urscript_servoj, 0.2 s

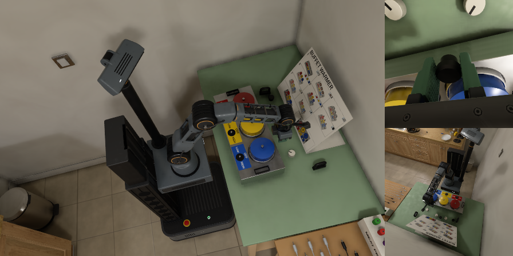R joints 7 25 88 0 68 -4, 544 -60 979, 0 0 -100, -6 -100 0, 30. Torso joints 428. Base. Camera 221 -650 2240, -5 51 -86, 97 -20 -17
servoj([0.1255, 0.4284, 1.5335, 0.0046, 1.1795, -0.0714])
rq_move(173)
set_torso([0.428])
set_base([0.000, 0.000, 0.0000])

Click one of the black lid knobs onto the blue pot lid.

servoj([0.1661, 0.2732, 1.6186, 0.0061, 1.2581, -0.0685])
rq_move(255)
set_base([0.000, 0.000, -0.0004])
